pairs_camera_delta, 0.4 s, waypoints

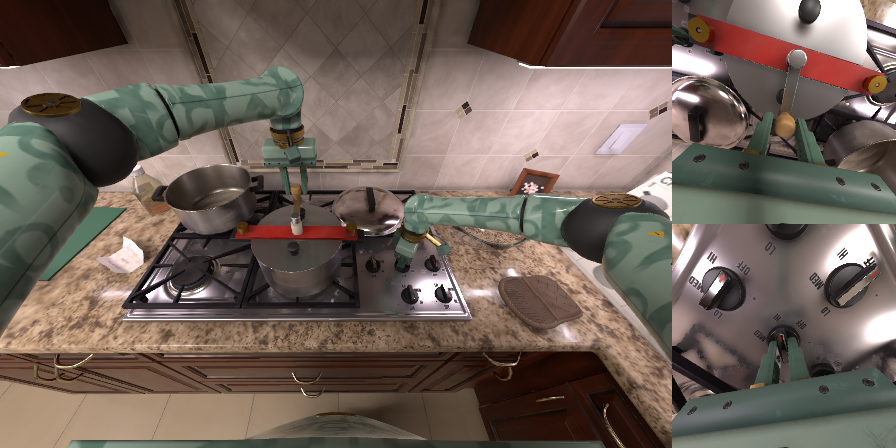R 203 114 681, 0 71 71, -51 61 -61, 13. L -99 -90 563, 1 71 70, -100 2 -1, 31. Base. Head 0 45. Camera 597, 0 -71 -71

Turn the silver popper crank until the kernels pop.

R: position x=+3 y=-1 z=+1 rotation rx=-0.1 ry=+0.2 rz=+0.1 grip=-13 | L: position x=+57 y=+16 z=-15 rotation rx=+0.7 ry=+31.6 rz=+31.5 | base forward=+0 left=+0 turn_left=+0.0
